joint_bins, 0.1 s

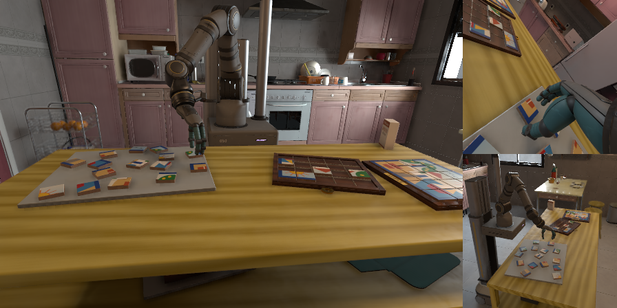R joints 14 20 -20 112 63 41 -99, 476 -146 884, 2 1 -100, 94 35 2, 51, tips 12 7 105, 18 71 105, 3 71 105. Torso joints 489. Base. Camera 1129 -132 1095, -94 12 -33, 12 99 2

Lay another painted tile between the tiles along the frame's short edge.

135 128 124 131 130 128 125 162 128 128 128 128 128 128 128 128 128 128 128 128 128
